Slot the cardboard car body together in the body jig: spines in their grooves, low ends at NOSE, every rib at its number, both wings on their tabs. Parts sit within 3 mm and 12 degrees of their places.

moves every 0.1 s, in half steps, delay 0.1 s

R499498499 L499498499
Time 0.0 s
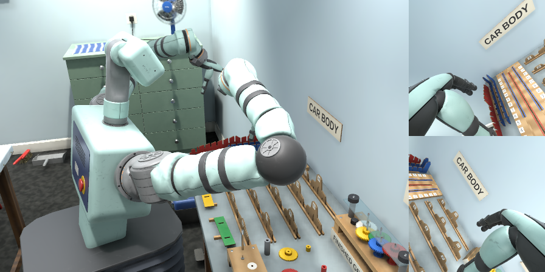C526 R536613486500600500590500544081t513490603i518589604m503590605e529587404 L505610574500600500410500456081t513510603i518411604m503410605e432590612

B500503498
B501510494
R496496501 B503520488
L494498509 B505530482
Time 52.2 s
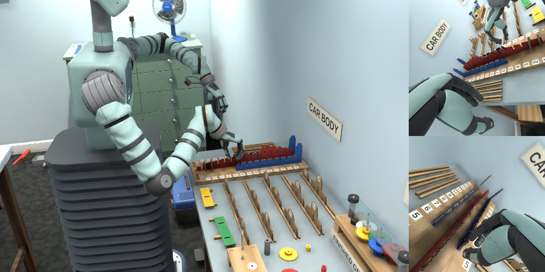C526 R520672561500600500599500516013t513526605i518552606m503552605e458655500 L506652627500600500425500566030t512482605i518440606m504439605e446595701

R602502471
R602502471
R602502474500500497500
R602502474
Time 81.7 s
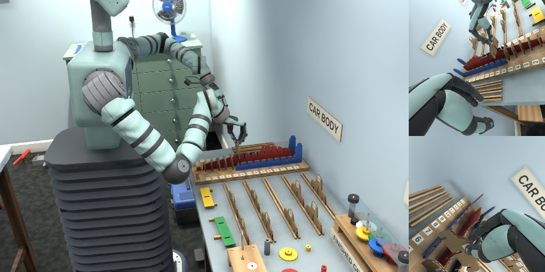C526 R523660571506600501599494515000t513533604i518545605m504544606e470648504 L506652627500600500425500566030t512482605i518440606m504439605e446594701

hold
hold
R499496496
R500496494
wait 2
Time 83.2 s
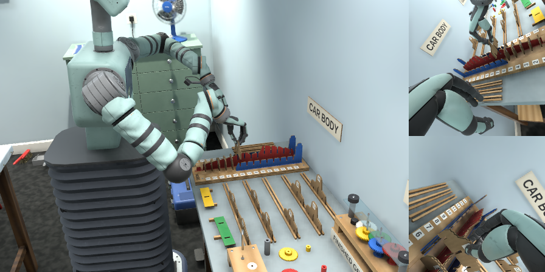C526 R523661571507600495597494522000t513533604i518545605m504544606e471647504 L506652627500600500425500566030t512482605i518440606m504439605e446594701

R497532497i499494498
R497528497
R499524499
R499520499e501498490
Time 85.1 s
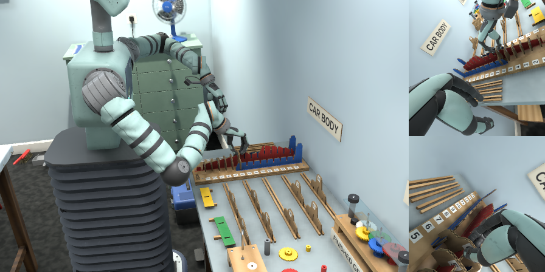C526 R523672571507600495597494522011t513527605i518550605m504551605e470648501 L506652627500600500425500566030t512482605i518440606m504439605e446594701

R494480497503504503500
R490484496506506506500
R486490494506508508500
R484498496507510510500
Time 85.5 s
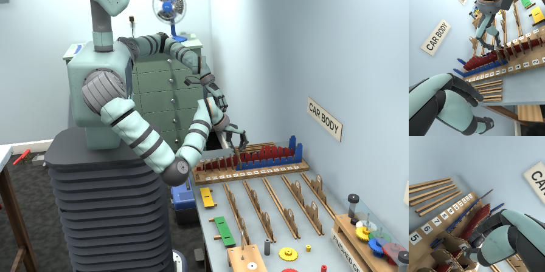C526 R521668571504600497598497519012t513527605i518551605m504552605e469649502 L506652627500600500425500566030t512482605i518440606m504439605e446594701

R490506496
R497510497501502501500
R499510499
R499510499i499501500
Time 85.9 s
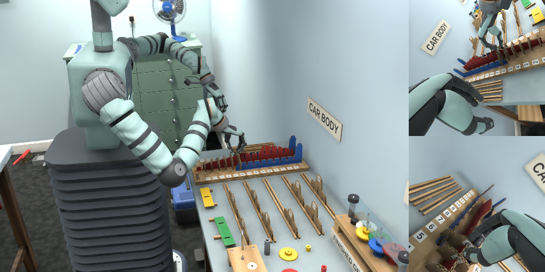C526 R520669571500600500599500515012t513527605i518551605m504552605e467650503 L506652627500600500425500566030t512482605i518440606m504439605e446594701

R497508497
hold
Ri500502501
hold
R500506497i500502501m499500501
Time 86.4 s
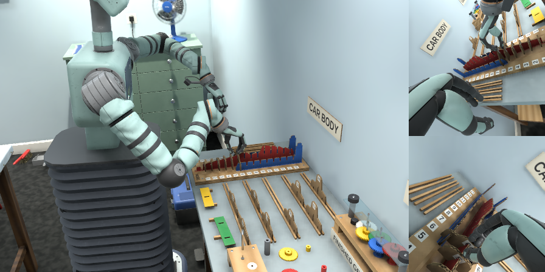C526 R520670571500600500599500515012t513527605i517551605m504552605e467650502 L506652627500600500425500566030t512482605i518440606m504439605e446595701

hold
Ri500503501
R497502494t500499500i500504501m500502501
R503490483
R511480466i501504501
R521482439i501501500e504484450
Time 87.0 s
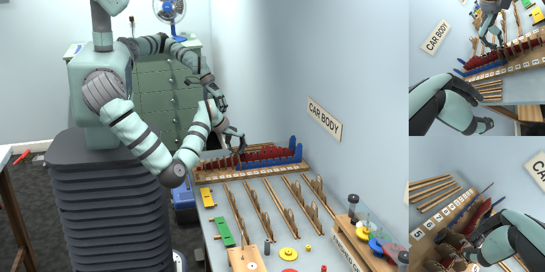C526 R521669568500600500599500515014t513526605i517553606m503552606e467650502 L506652627500600500425500566030t512482605i518440606m504439605e446595701

R529492414i500499500e500478426
R534496404500500497500i500498500m500499500e494476421
R534498404
R535500405
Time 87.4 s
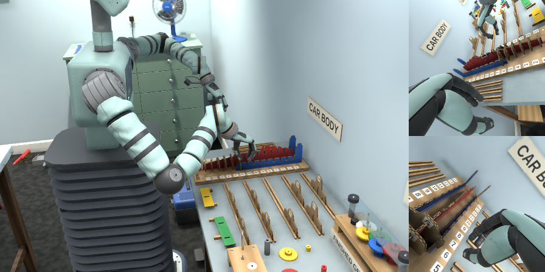C526 R528668550501600500599499515014t513526604i518553606m503552606e466646488 L506652627500600500425500566030t512482605i518440606m504439605e446594701

R536500407
R535500405
R534500407500500497500
R534500407
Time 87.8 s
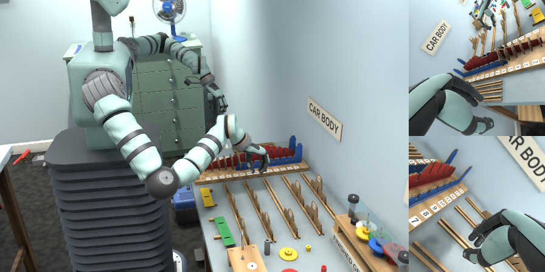C526 R536669529501600500599499515013t513526604i518552606m503552606e463640473 L506652627500600500425500566030t512482605i518440606m504439605e446594701

R534500407
R534500407
R535500405500500497500
R534500407
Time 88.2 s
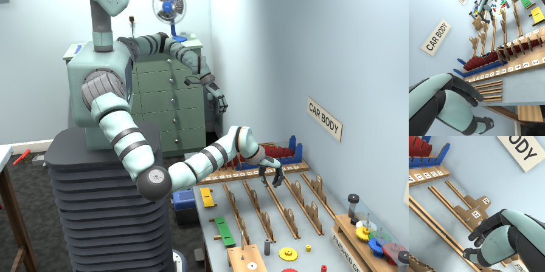C526 R545669508502600501599498515013t513526604i518552606m503552606e460634463 L506652627500600500425500566030t512482605i518440606m504439605e446594701

R534500409
R531498418499500499500
R524498431
R517502452
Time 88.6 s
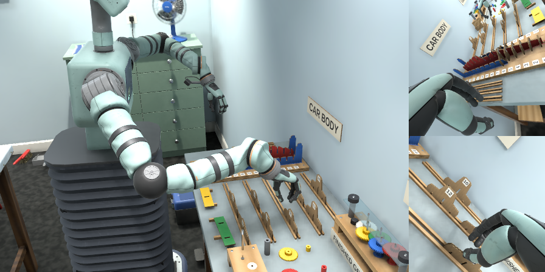C526 R552670489503600501599497516013t513526604i518552606m503552606e459628458 L506652626500600500425500566030t512482605i518440606m504439605e446594701

R510504470
hold
R500498497
hold
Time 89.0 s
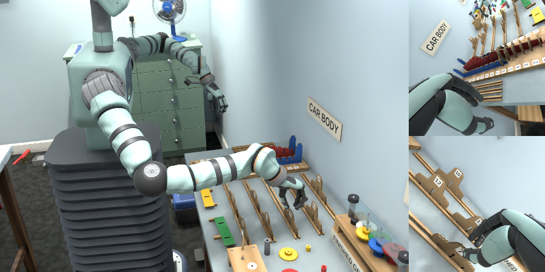C526 R555671483503600501599497516013t513526604i518552606m503552606e460627458 L506652626500600500425500566030t512482605i518440606m504439605e446594701

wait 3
R496498501
R496498504
R497496503
hold
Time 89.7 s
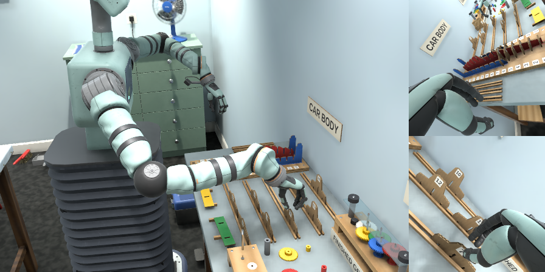C526 R554671484503600500599497516013t513526604i518552606m503552606e460627458 L506652626500600500425500566030t512482605i518440606m504439605e446594701

hold
hold
R497508500
R497518500
R497518500
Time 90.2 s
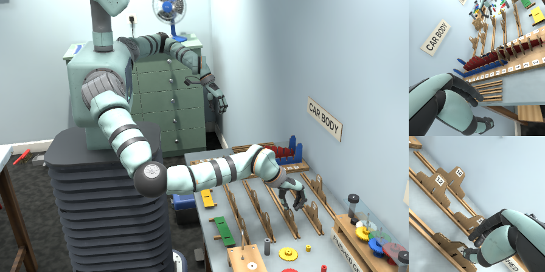C526 R554672484503600500599497516013t513526604i518552606m503552606e460627458 L506652626500600500425500566030t512482605i518440606m504439605e446594701

R497514500501500499500t500503500i500496500m500496500
R497508500501502499500t500505500i500494500m500494500
Rt500505500i500493499m500494499
Rt500505500i500493499m500494499
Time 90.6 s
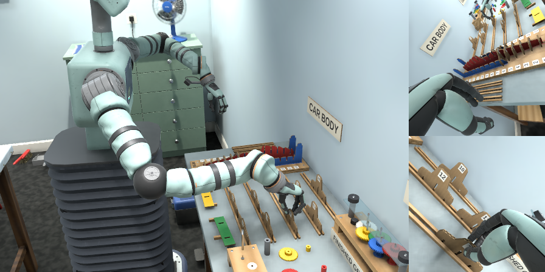C526 R554676484504600501599496515006t513529605i518548606m503548606e459629459 L506652626500600500425500566030t512482605i518440606m504439605e446594701

Rt500505500i500495500m500495500
Rt500502499i499499500m500499500
Rt501507497i499497498m500499499
Rt501511495i499494496m501498497
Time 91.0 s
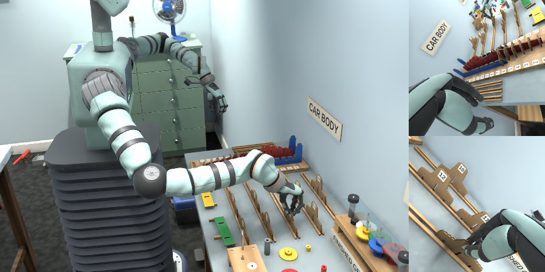C526 R554676484504600501599496515001t513531605i518544606m503545606e459629459 L506652627500600500425500566030t512482605i518440606m504439605e446594701

R499494501t501512496m501497498
R496476510t501512496i500493496m500496498
R490458524
R482460555m500495498
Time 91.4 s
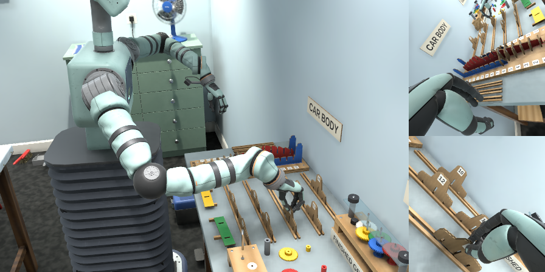C526 R554673485504600501599496515000t513533604i518544605m503545605e459629458 L506652626500600500425500566030t512482605i518440606m504439605e446594701

R476468584499498499500
R474474595
R471478598
R471478598
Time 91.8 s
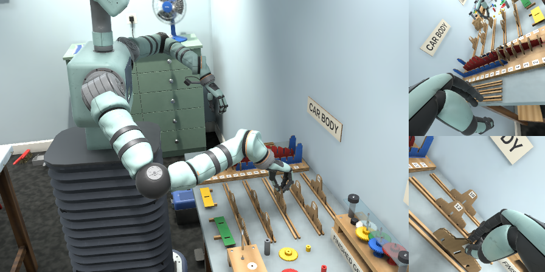C526 R549666503505600500599496515000t513532604i519544605m503545605e460630460 L506652627500600500425500566030t512482605i518440606m504439605e446594701

R471478598
R472476596501500499500
R471478595
R471478595
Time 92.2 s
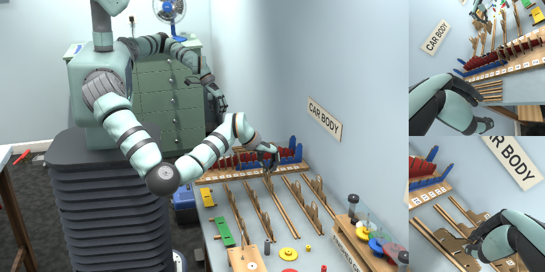C526 R542662525505600500599495515000t513532604i519544605m503545605e465634468 L506652627500600500425500566030t512482605i518440606m504439605e446594701

R472478596
R472478596
R472478596
R471480595
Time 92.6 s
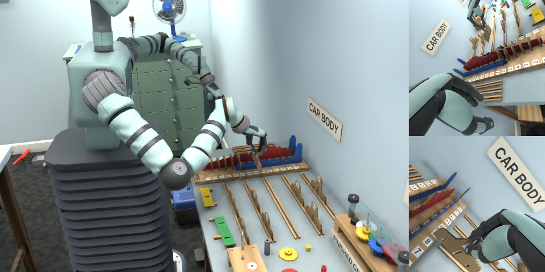C526 R536658547505600500599495515000t513532604i519544605m503545605e472638481 L506652627500600500425500566030t512482605i518440606m504439605e446594701

R471486595501500499500
R475492585
R478496571
R483502548
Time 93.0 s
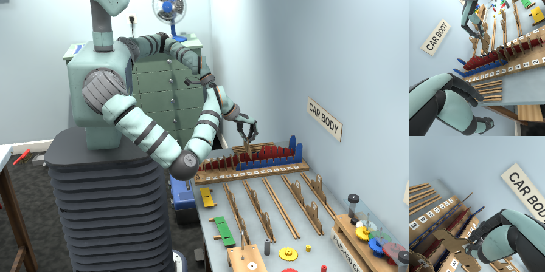C526 R531656567506600501599494515000t513532604i519544605m503545605e476641498 L506652627500600500425500566030t512482605i518440606m504439605e446594701

R490508527
R496504510
R497500500
R497498497
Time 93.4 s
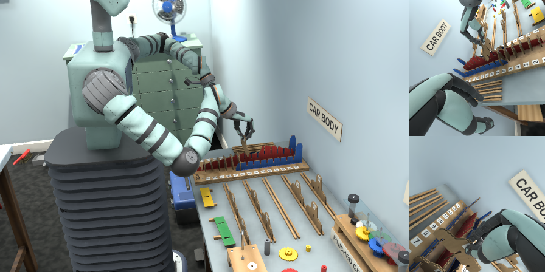C526 R529657572506600501599494515000t513532604i519544605m503545605e477642504 L506652627500600500425500566030t512482605i518440606m504439605e446594701

hold
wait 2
R499498496
hold
R499496496
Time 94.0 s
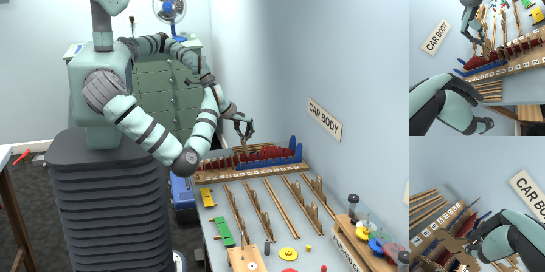C526 R529657572506600501599494515000t513532604i519544605m503545605e477642504 L506652627500600500425500566030t512482605i518440606m504439605e446594701

hold
hold
R499500499496500501500
R500502500492500503500
R500502500490500501500
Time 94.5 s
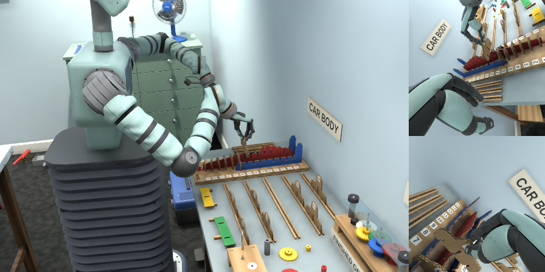C526 R529657572506600500599494515000t513532604i519544605m503545605e477642504 L506652627500600500425500566030t512482605i518440606m504439605e446594701

R500504500492500500500
R500514500
R499528499500500500500
R499530496
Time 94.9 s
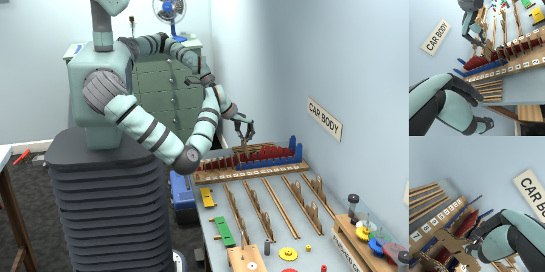C526 R529659572504600494599497515000t513532604i519544605m503545605e477642506 L506652627500600500425500566030t512482605i518440606m504439605e446594701

R499528496
R497526497
R499522499
R499520499e501498493
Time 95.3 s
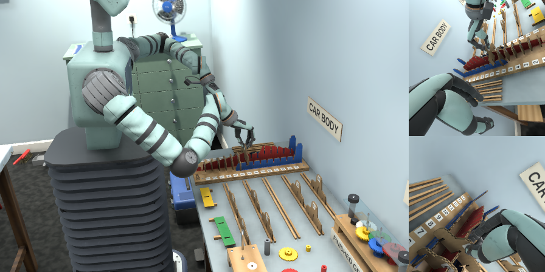C526 R529666572504600494599497515000t513532604i519544605m503545605e476643505 L506652627500600500425500566030t512482605i518440606m504439605e446594701

R499518499
R497512497
R497506497
hold
